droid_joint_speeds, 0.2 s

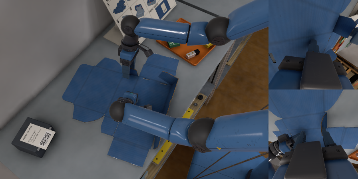R joints -9 38 52 14 -89 6, 636 -77 893, -1 23 -97, 4 -97 -23, 59. L joints -7 27 47 43 -72 -4, 577 10 815, 4 -66 -75, 2 -75 66, 0. Torso joints 741. Base. Camera 324 529 1818, 23 -48 -85, -93 -38 -4

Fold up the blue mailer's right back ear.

[-0.22, 0.11, -0.43, -0.04, 0.37, 0.12, 0.36, 0.00, -0.05, 0.10, -0.01, -0.03, 0.03, 1.00, 0.000, 0.000, 0.001, 0.01]
